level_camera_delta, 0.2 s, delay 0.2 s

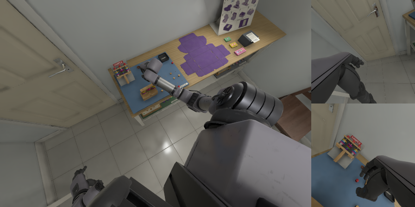R -78 737 485, 0 100 -1, -58 1 82, 30, tips 15 24 124, 22 69 125, 5 69 126, -11 40 66, -27 38 60. L -346 695 -182, 0 100 0, 86 0 -51, 96, tips 15 12 123, 26 -105 124, 5 -106 125, -16 -106 122, -40 -102 103. Base. Camera 1710, 0 95 32, 100 0 0

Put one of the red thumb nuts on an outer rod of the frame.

R486571567501494501501t500500501i501500500r500500500l500499499 L500500500 B500500500
